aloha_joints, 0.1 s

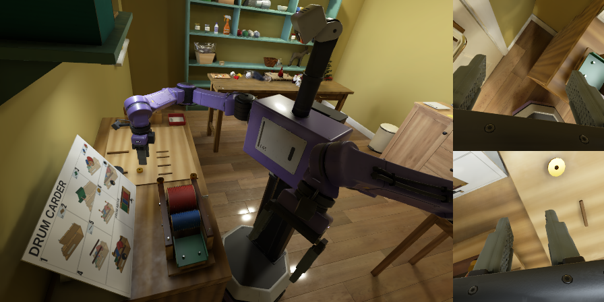R joints 83 65 105 101 46 123 27, 505 -333 133, 0 0 -100, -57 -82 0, 39. L joints 152 66 54 121 69 94 23, 490 270 295, 50 1 -87, 3 -100 0, 94. Torso joints 763. Base. Camera 754 355 698, -58 -57 -58, -76 64 13
[2.659, 1.144, 0.935, 2.106, 1.209, 1.643, 0.410, 1.00, 1.454, 1.139, 1.831, 1.755, 0.807, 2.149, 0.467, 0.42, 0.763, 0.000, 0.000, 0.000]

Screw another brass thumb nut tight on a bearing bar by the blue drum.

[2.658, 1.144, 0.936, 2.105, 1.209, 1.642, 0.410, 1.00, 1.472, 1.159, 1.795, 1.738, 0.828, 2.119, 0.249, 0.42, 0.763, 0.000, 0.000, 0.000]
